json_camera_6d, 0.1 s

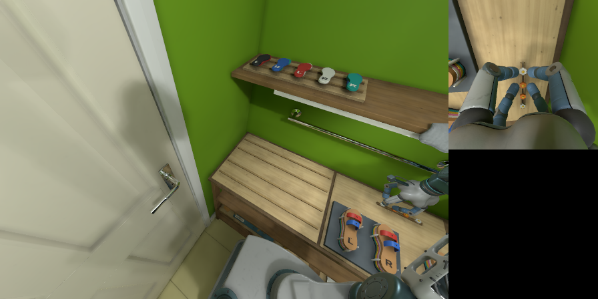R 753 234 673, 5 58 81, 98 -18 7, 30, tips 0 -25 158, 25 0 158, 0 25 158, -25 0 157. Base. Camera 1496, 0 -64 -77
{"arm": {"position": [0.753, 0.234, 0.673], "rotation": [-0.193, -0.794, 0.576, 0.980, -0.184, 0.074], "gripper": 0.030, "thumb": [0.000, -0.025, 0.158], "index": [0.025, 0.000, 0.158], "middle": [0.000, 0.025, 0.158], "ring": [-0.025, 0.000, 0.157]}, "base": [0.000, 0.000, 0.000]}

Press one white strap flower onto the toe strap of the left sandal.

{"arm": {"position": [0.753, 0.239, 0.679], "rotation": [-0.184, -0.790, 0.584, 0.982, -0.177, 0.070], "gripper": 0.030, "thumb": [0.000, -0.024, 0.157], "index": [0.025, 0.000, 0.158], "middle": [0.000, 0.025, 0.158], "ring": [-0.025, 0.000, 0.158]}, "base": [0.000, 0.000, 0.000]}
